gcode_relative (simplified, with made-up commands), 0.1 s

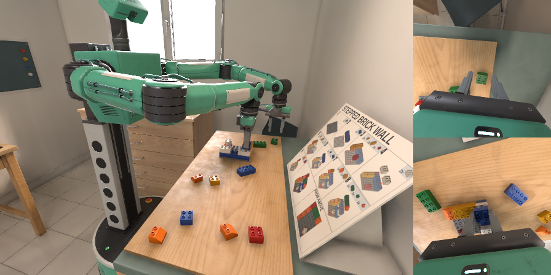R 627 -48 85, 0 0 -100, -3 -100 0, 31. L 742 191 73, 0 -1 -100, 99 -12 0, 44. Base. Camera 690 -795 406, -28 89 -37, 96 30 -1

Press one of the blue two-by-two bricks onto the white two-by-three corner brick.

T1 G91 G1 X-0.1 Y-0.1 Z-1.8 A0.0 B0.0 C0.0 S0.0
